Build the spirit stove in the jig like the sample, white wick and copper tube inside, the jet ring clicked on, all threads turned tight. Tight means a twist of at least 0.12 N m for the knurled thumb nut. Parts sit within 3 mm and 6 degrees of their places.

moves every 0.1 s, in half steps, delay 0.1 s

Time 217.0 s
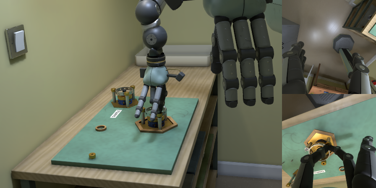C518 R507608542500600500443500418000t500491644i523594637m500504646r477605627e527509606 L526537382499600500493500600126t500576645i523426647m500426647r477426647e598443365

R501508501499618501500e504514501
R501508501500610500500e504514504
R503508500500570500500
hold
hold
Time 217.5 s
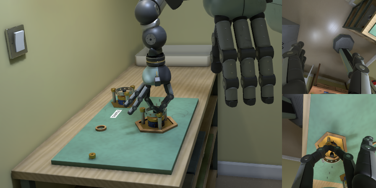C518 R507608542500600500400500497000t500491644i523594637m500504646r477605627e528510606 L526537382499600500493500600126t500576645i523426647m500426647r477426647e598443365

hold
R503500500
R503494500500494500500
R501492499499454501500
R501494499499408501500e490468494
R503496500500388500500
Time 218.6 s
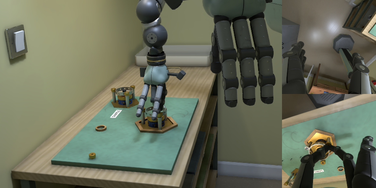C518 R507607541500600500477500403000t500491645i523594637m500505647r477605627e526504605 L526537382499600500493500600126t500576645i523426647m500426647r477426647e598443365

R504500501500384500500e494486495
R503498503499384499500
R501498501499384499500
R501500501500384500500
R503500503499384501500
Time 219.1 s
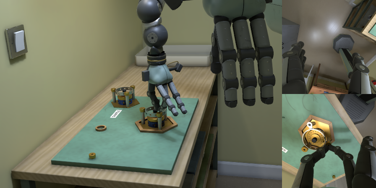C518 R508607542500600500575500434000t500491645i523594637m500505647r477605627e525501604 L526537382499600500493500600126t500576645i523426647m500426647r477426647e598443365

R503498503500384500500
R503498503500386500500
R501498501500384500500
R500500503499384499500e495484493 Le493500499
R500500503499384499500
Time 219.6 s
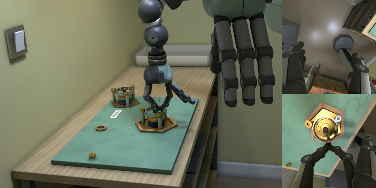C518 R508607542500600500597500526000t500491645i523594637m500505647r477605627e525499604 L526537382499600500493500600126t500576645i523426647m500426647r477426647e598443365

R500498503500386500500
R500498503500386500500
R501500501499384501500
R500500500497384500500
R500498500500384500500e499504499
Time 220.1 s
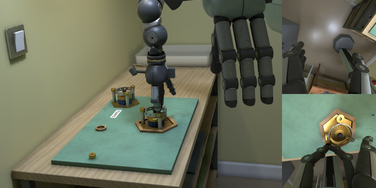C518 R507607542500600500523500597000t500491645i523594637m500505647r477605627e524496603 L526537382499600500493500600126t500576645i523426647m500426647r477426647e598443365

R500498500500384500500
R501500501500384500500
R499498501500392500500
R501498501500430500500
hold
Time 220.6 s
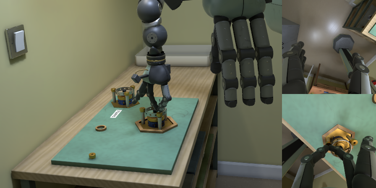C518 R507607542500600500422500562000t500491645i523594637m500505647r477605627e523495602 L526537382499600500493500600126t500576645i523426647m500426647r477426647e598443365

hold
hold
R501508501
R501516501500508500500
R503512500500548500500
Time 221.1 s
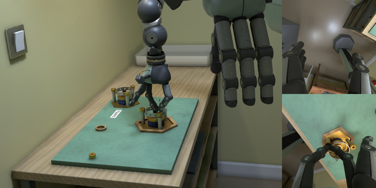C518 R507608542500600500419500559000t500491645i523594637m500505647r477605627e523496602 L526537382499600500493500600126t500576645i523426647m500426647r477426647e598443365

R501510501500592500500
R503510503500612500500
R504510501500618500500
R504510501500618500500e501516501
R504510501500618500500
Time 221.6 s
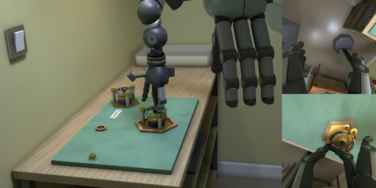C518 R507608542500600500494500600000t500492644i523594637m500505646r477605627e525500604 L526537382499600500493500600126t500576645i523426647m500426647r477426647e598443365

R504510501500618500500
R503510500500618500500
R504510498500618500500e500514500
R504510498500618500500
R504510498501618499500
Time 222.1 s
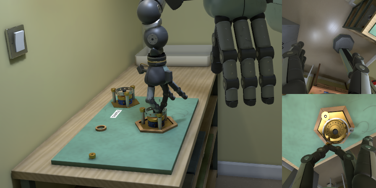C518 R507608542499600500579501561000t500492644i523594637m500506646r477605627e526502605 L526537382499600500493500600126t500576645i523426647m500426647r477426647e598443364

R503510497501618499500
R503510497500618500500
R501510499500618500500e501514501
R501510499500620500500e500512500
R501510499500618500500e501514501
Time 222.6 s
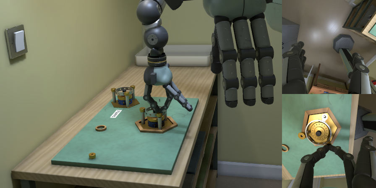C518 R508608542500600500586500449000t500492644i523594637m500505646r477605627e527506605 L526537382499600500493500600126t500576645i523426647m500426647r477426647e598443365

R501508499500618500500e501516499
R501508499500618500500e501516499
R500510500500618500500e503518500
R501508501500616500500e503516500
R501508501500618500500e503516500
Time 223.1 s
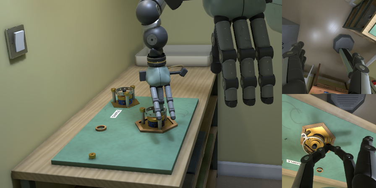C518 R507608541500600500505500400000t500492644i523594637m500505646r477605627e527509606 L526537382499600500493500600126t500576645i523426647m500426647r477426647e598443365

R501508501500618500500e499500499
R501508501500618500500e497496497
R501508501500618500500e501506501
R503508503501618501500e503512503
R503508503501610501500e503512503
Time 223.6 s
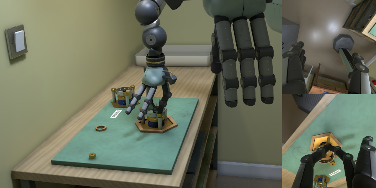C518 R507608542500600500409500458000t500491644i523594637m500505646r477605627e527510606 L526537382499600500493500600126t500576645i523426647m500426647r477426647e598443365

R504508501499570501500e503508500
R503508500499526501500e501504501
Re498506496
hold
hold
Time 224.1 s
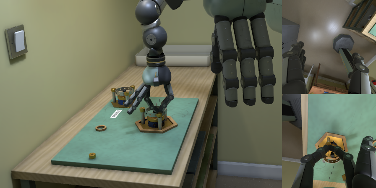C518 R507608542500600500400500499000t500491644i523594637m500505646r477605627e528510606 L526537382499600500493500600126t500576645i523426647m500426647r477426647e598443365

R503500500
R503494500500492500500
R503492500500452500500
R504494498499408499500
R504498498499388499500
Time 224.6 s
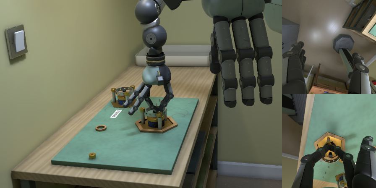C518 R507607541500600500403500475000t500491645i523594637m500505647r477605627e528510606 L526537382499600500493500600126t500576645i523426647m500426647r477426647e598443365

R503498500500384500500e493488493
R503498500500386500500
R503498500500384500500
R503500500499384499500e494486495
R504500501499382499500
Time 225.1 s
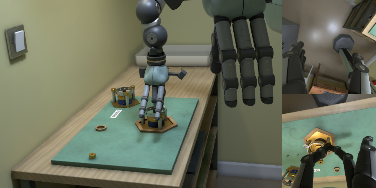C518 R507607541500600500477500403000t500491645i523594637m500505647r477605627e527508606 L526537382499600500493500600126t500576645i523426647m500426647r477426647e598443365

R503498503499384501500
R504500504500384500500
R503500503500386500500e494484495
R501498501499386499500
R501498501499384499500
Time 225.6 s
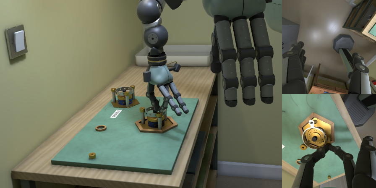C518 R507607541500600500575500434000t500491645i523594637m500505647r477605627e526504605 L526537382499600500493500600126t500576645i523426647m500426647r477426647e598443364

R503500503500384500500
R503498503499384501500e497486497
R503498503500384500500
R500498503500382500500
R500498503499384499500
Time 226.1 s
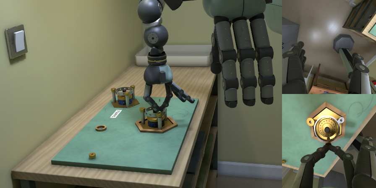C518 R508607542500600500593500537000t500491645i523594637m500505647r477605627e525501604 L526537382499600500493500600126t500576645i523426647m500426647r477426647e598443365

R500500503499386499500e494486492
R500500503500386500500
R500498500499384501500
R500498500499384501500e495488493
R501500501500384500500
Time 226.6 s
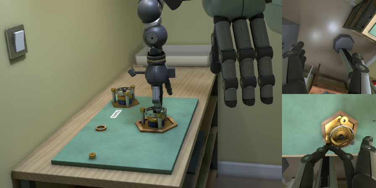C518 R507607542500600500501500600000t500491645i523594637m500505647r477605627e524497603 L526537382499600500493500600126t500576645i523426647m500426647r477426647e598443365

R500500500500384500500e499506499
R500500500499384499500
R501498501499390499500
R500498500500432500500
R501498501500476500500
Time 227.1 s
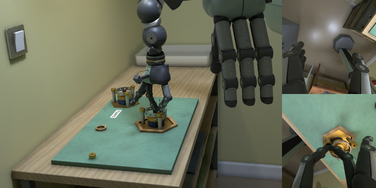C518 R507607542500600500421500561000t500491645i523594637m500505647r477605627e524496603 L526537382499600500493500600126t500576645i523426647m500426647r477426647e598443365

hold
hold
R503510503
R503516503500508500500
R501512501501548501500
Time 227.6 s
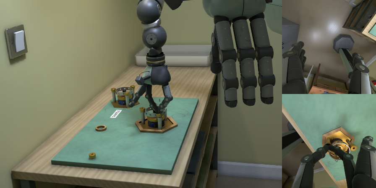C518 R507608542500600500419500559000t500491645i523594637m500505647r477605627e524497602 L526537382499600500493500600126t500576645i523426647m500426647r477426647e598443365

R503510503501592501500e497516500
R503510503500614500500e502516504
R504510501500618500500e503520505
R504510501500618500500e503520503
R504510501500618500500e503520503
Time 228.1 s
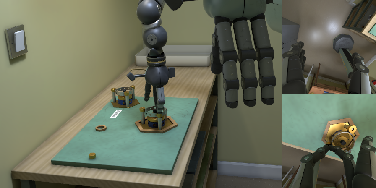C518 R507608542500600500493500600000t500492644i523594637m500505646r477605627e525499604 L526537382499600500493499600126t500576645i523426647m500426647r477426647e598443365

R504510501500620500500e503518503
R503510500501618501500
R503510500500618500500
R503510500500618500500
R503510500500618500500m500496499e500516497
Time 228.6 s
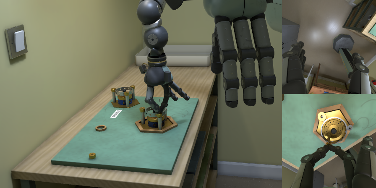C518 R508608542500600500591500542000t500492644i523594637m500506646r477605627e526504605 L526537381499600500493500600126t500576645i523426647m500426647r477426647e598443364

R503510500500618500500e500516497
R501510499500618500500e501516501
R501510499500618500500e501516501
R501510499500618500500e500516497
R501510499500618500500e501518499
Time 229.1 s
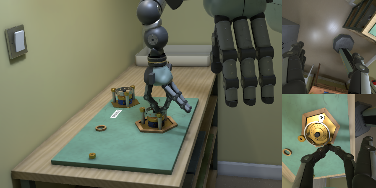C518 R508608542500600500585500448000t500492644i523594637m500506646r477605627e527506606 L526537382499600500493500600126t500576645i523426647m500426647r477426647e598443365

R501510499500618500500m500497499e501518499
R501510499500618500500e501518499
R500510500500618500500e501516499
R500508500500618500500e503518500
R500508500500618500500e500506500
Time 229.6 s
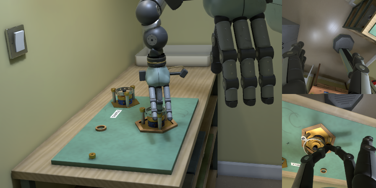C518 R507608541500600500494500400000t500492644i523594637m500506646r477605627e527509606 L526537382499600500493500600126t500576645i523426647m500426647r477426647e598443365

R501508501499618501500e497496495
R501508501499618501500
R501508501500618500500
R501508501500618500500e501512499
R501508501500610500500e501506501
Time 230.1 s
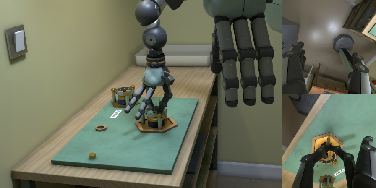C518 R507608542500600500409500459000t500492644i523594637m500506646r477605627e528510606 L526537382499600500493500600126t500576645i523426647m500426647r477426647e598443365

R501508501499570501500e503510500
R501508501499528501500
hold
hold
R501500501500500500500
R503494500500492500500
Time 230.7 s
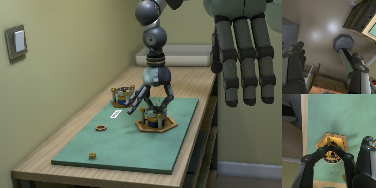C518 R507608542500600500400500500000t500492644i523594637m500506646r477605627e528511607 L526537382499600500493500600126t500576645i523426647m500426647r477426647e598443365

R501492499500452500500
R501494499500408500500e488472492
R503496500500388500500e487466491
R503496500499384501500
R506500500499386499500e496490496
